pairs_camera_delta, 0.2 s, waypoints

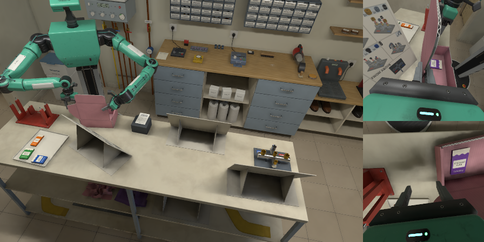R -799 -98 1761, -4 81 59, 100 5 0, 67. L -542 -86 1674, -84 38 38, 4 -66 75, 7. Base. Camera 1308, 4 -72 -70

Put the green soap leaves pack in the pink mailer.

R: position x=-60 y=+5 z=-11 rotation rx=+0.4 ry=-0.2 rz=+0.3 grip=+24 | L: position x=-1 y=+4 z=+4 rotation rx=+0.5 ry=+0.1 rz=-0.5 grip=-7 | base forward=+0 left=+0 turn_left=+0.0
